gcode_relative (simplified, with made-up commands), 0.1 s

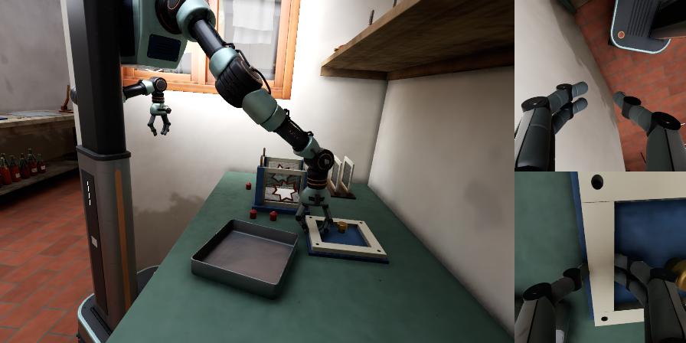R 242 -658 26, 3 -5 -100, 57 -82 6, 24, tips 0 -20 144, 12 22 146, -12 22 146. L 263 257 205, 2 2 -100, -99 -11 -2, 32, tips 0 25 145, 12 -24 147, -12 -24 147. Base. Camera -491 -985 437, 76 59 -28, 63 -77 7

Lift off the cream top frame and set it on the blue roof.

T1 G91 G1 X-0.4 Y0.1 Z0.2 A0.0 B0.0 C0.0 S24.7
T1 M100 (thumb) 0.0 -5.6 1.5
T1 M100 (index) 0.0 5.8 1.6
T1 M100 (middle) 0.0 5.3 1.6
T2 G91 G1 X-0.3 Y0.4 Z0.0 A0.0 B0.0 C0.0 S32.3
